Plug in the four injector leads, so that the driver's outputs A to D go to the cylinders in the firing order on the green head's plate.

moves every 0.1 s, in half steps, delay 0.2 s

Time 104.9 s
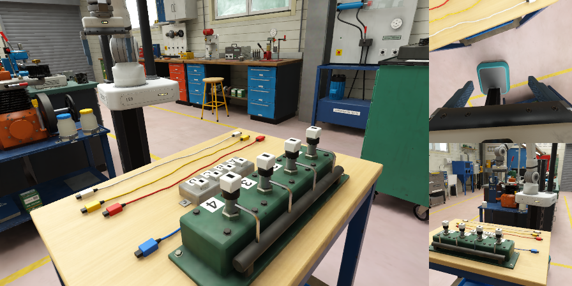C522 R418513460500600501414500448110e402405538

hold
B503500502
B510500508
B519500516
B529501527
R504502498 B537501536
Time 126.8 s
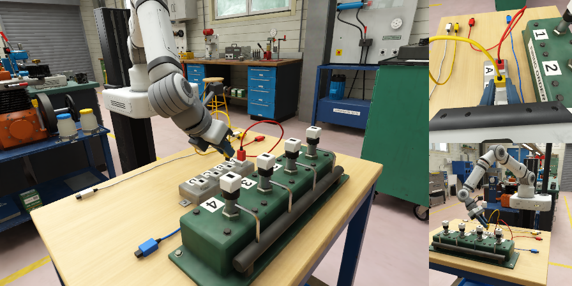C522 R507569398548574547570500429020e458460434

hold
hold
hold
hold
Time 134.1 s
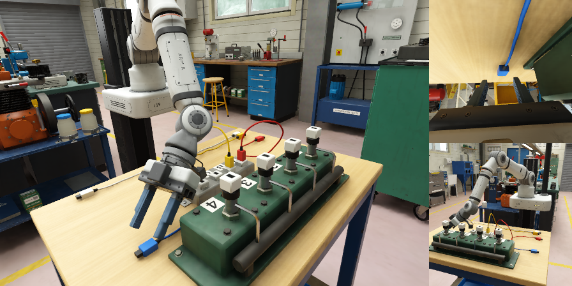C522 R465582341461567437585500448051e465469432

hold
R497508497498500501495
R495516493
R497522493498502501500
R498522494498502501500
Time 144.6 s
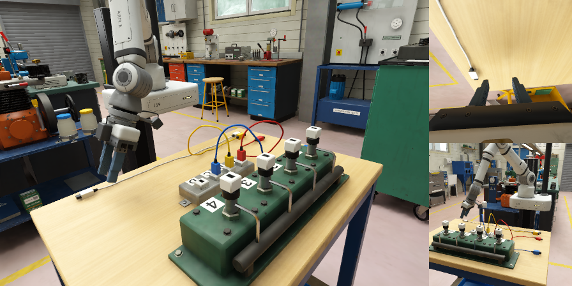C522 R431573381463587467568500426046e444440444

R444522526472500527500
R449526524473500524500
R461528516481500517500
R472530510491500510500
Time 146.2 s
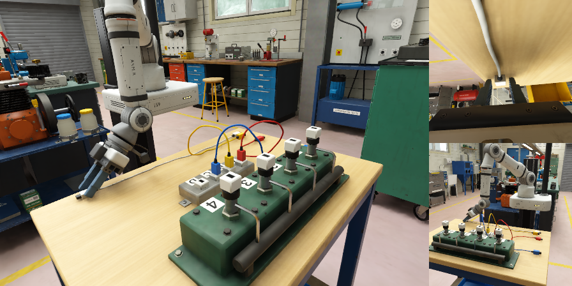C522 R414588387446567450568500426034e443456432

R499502498500500500466
hold
hold
hold
hold
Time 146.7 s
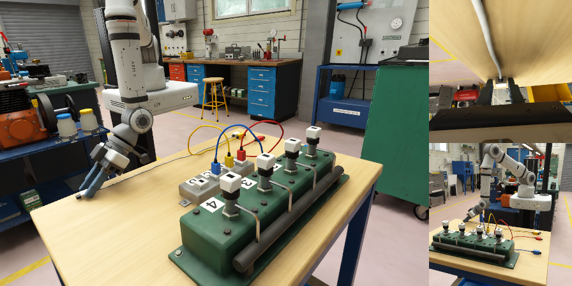C522 R413588388445567450567500426021e443456432

hold
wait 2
R501476497501500497500
R500450496503500497500
R505424496509500490500
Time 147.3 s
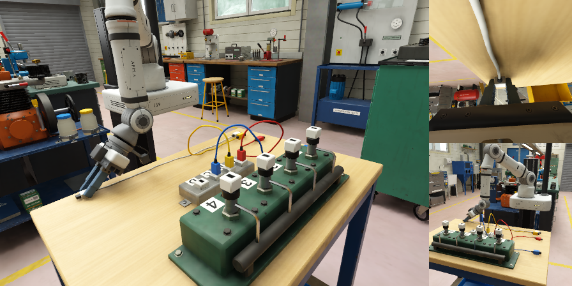C522 R414587387446568450568500426020e442455433

R512414497516500482500
R520414496523500477500
R529426496526500474500
R535442496524500475500
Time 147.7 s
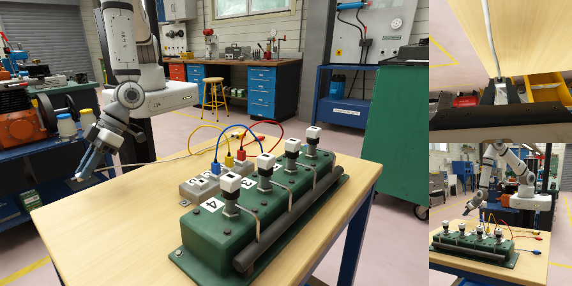C522 R416570386454578458567500426020e439437445

R537452495522498475500
R540460496523498477500
R546466496522500475500
R550470496524500475500
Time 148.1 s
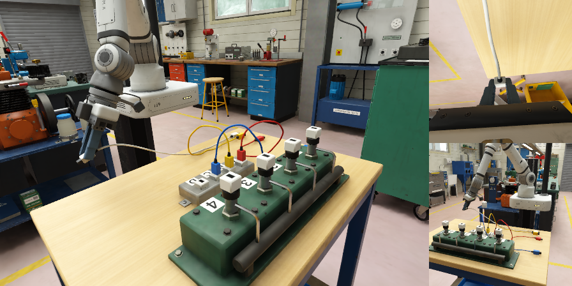C522 R423559385468590471568501427020e436428454

R557474496526498474500
R566478496527498471500
R573484497529498470500
R575490497528498469500
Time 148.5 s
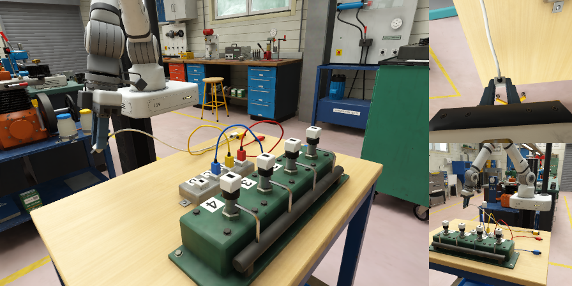C522 R435553384486598488568501427020e436427455

R576494496526500469500
R576498496526500469500
R576504496527498471500
R574508495529498470500
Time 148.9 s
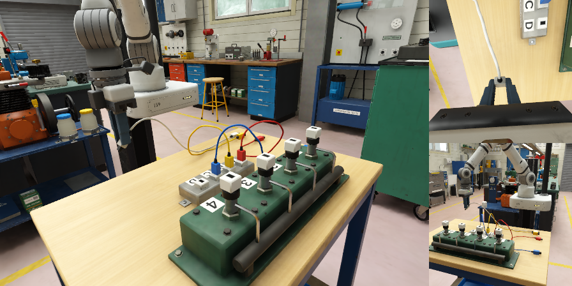C522 R451552383507600507569500427020e438432450

R572510496529500470500
R572514496527500471500
R571516498527500471500
R568520497527500471500
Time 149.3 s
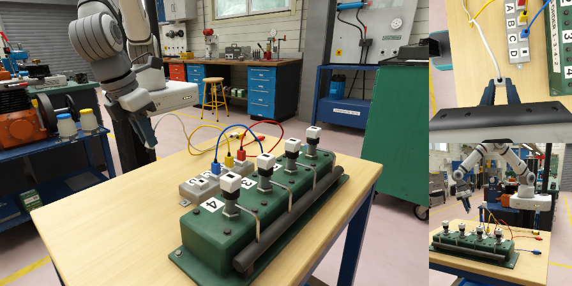C522 R466554382526593526570501428020e440443441

R564522497526500469500
R564528497525500472500
R566540496517500480500
R562550493511500489500
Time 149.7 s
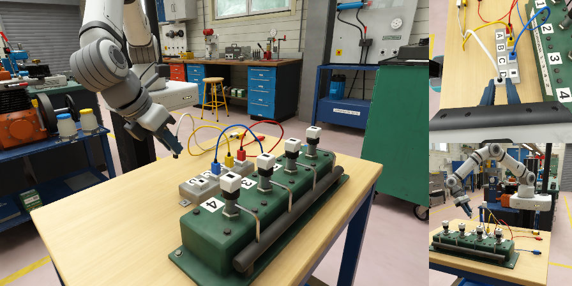C522 R480558382544579543570500428020e442457431

R543548495504500494500
R523538497501500497500
R508520499
hold
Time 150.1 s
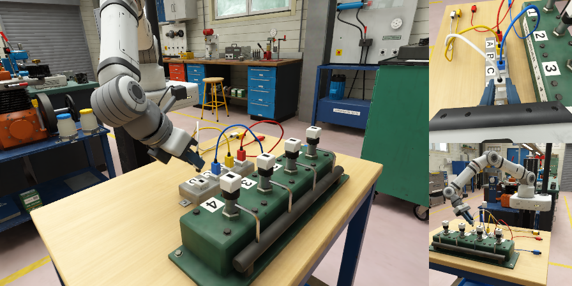C522 R489568381548574547570500429020e447469427

hold
hold
R501506502
R501514502
R501518502
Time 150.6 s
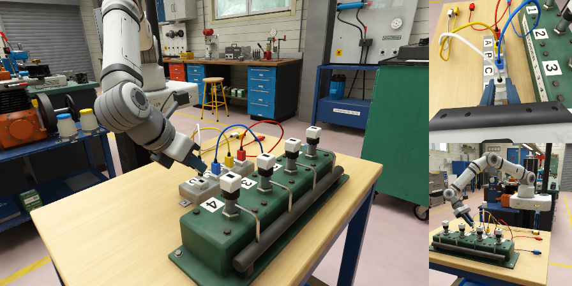C522 R490569381548574547570500429020e447469427

R500518500
R500520500
R501520502
R498514501
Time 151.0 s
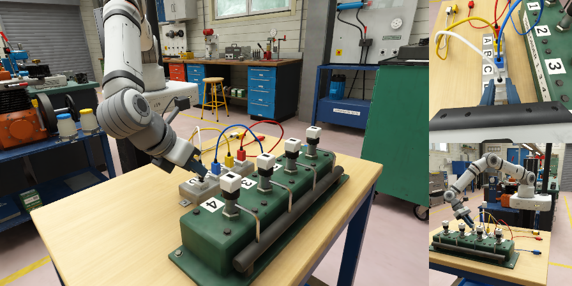C522 R490572381548574547570500429020e447472426

hold
hold
hold
hold
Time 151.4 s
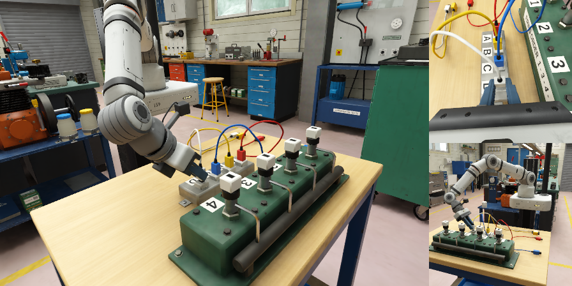C522 R490574381548574547570499429020e447473426

R500512500
R500518500
R500522500
R500526500
hold
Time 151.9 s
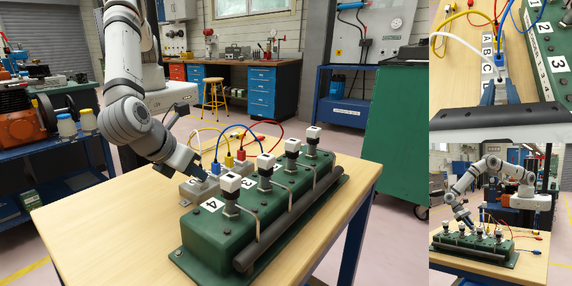C522 R490574381549573547570499429020e447474425

hold
hold
hold
R500506500
R500498500
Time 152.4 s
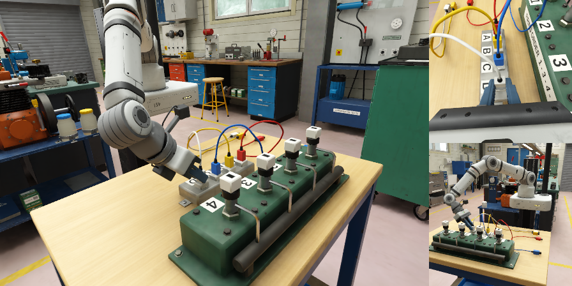C522 R490576381549573547570500429020e447475425

R500496500
hold
hold
R500496500500500500518
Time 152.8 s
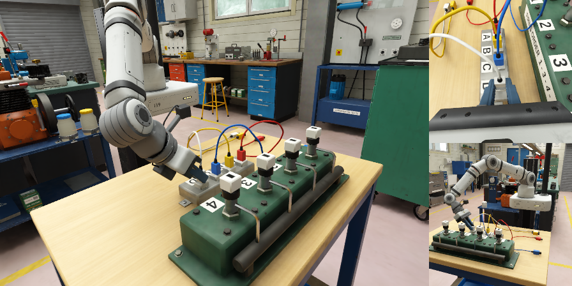C522 R490576381548574547570500429020e447474425

hold
hold
hold
hold
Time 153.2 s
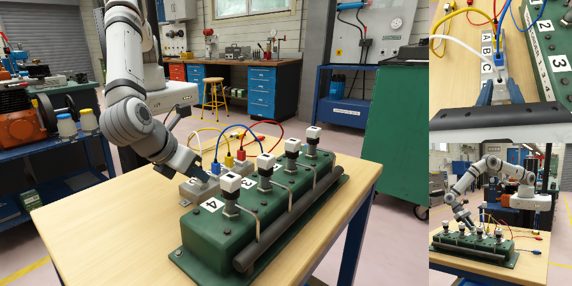C522 R490575381548574547570500429038e447474425

hold
R497486499500500500508
R497462497
R504440500503506503500
R515432509510518509500
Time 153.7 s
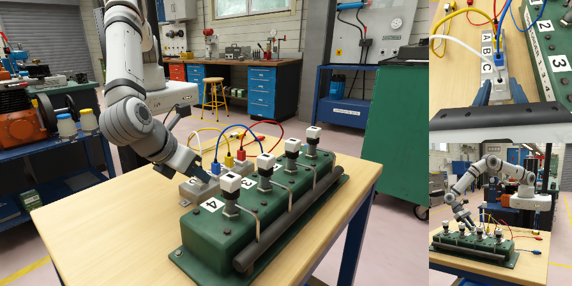C522 R490573381548574547570500429042e447471426

R524440516517526515500
R527452517520530517500
R527464517523532518500
R527468519523534518500
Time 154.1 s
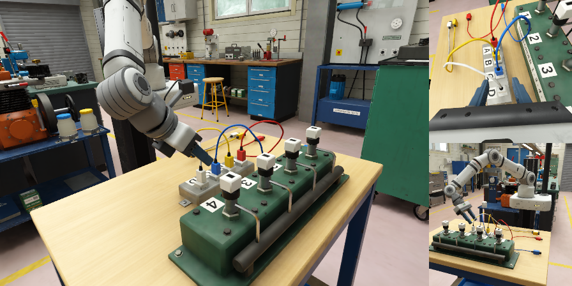C522 R493561383548574547560511420046e449462430

R530468520521534519500
R534468523521532519500
R534470525523532518500
R534474525523532518500
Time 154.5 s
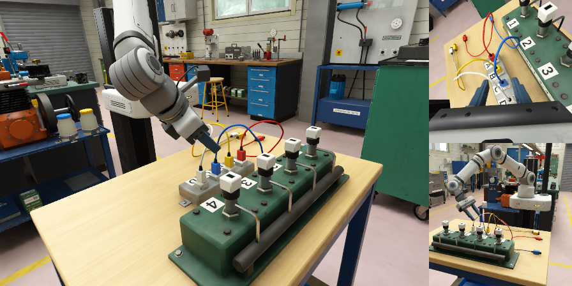C522 R499554386549574546536531412046e451456434

R539474525523532518500
R540476529521532519500
R541476530522532521500
R544476531523532518500
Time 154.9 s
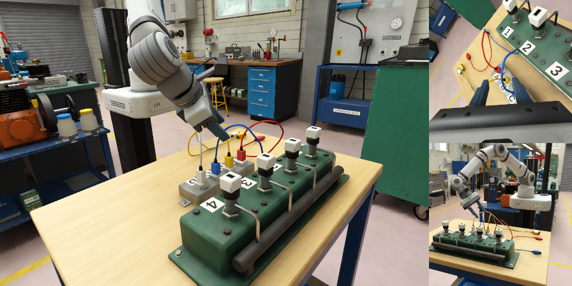C522 R507548391550573547510549413046e455451438

R546480531523532518500
R546482531523532518500
R546484532523532518500
R546484532523532518500
